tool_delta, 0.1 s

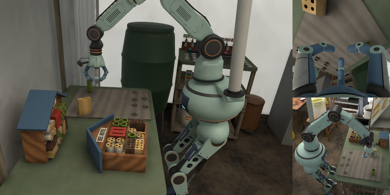R -229 455 1117, 0 100 -1, -25 1 97, 36, tips 0 -26 132, 22 13 133, -23 13 132. Base. Camera 581, 3 43 90, 100 -7 0

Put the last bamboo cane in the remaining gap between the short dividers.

R513554500499500499499t500500500i500500500m500500500 B500500500
